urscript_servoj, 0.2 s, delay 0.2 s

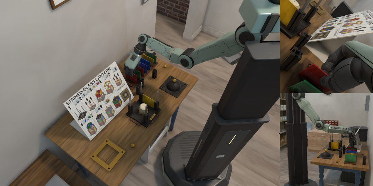R joints -47 34 56 40 -86 -99, 396 530 80, 5 14 -99, -77 63 5, 0, tips 20 49 148, 31 66 150, 8 66 149, -13 49 72. Torso joints 747. Base. Camera -712 537 1285, 61 -4 -79, -5 -100 1
servoj([-0.8126, 0.5909, 0.9689, 0.7065, -1.4956, -1.7211])
rq_move(255)
set_thumb([0.020, 0.049, 0.148])
set_index([0.031, 0.066, 0.150])
set_middle([0.008, 0.066, 0.149])
set_ring([-0.013, 0.049, 0.072])
set_torso([0.747])
set_base([0.000, 0.000, 0.0000])

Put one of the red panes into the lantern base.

servoj([-0.8156, 0.5732, 1.0496, 0.7028, -1.5298, -1.6648])
set_thumb([0.022, 0.066, 0.142])
set_index([0.029, 0.058, 0.146])
set_middle([0.007, 0.058, 0.145])
set_ring([-0.013, 0.050, 0.068])
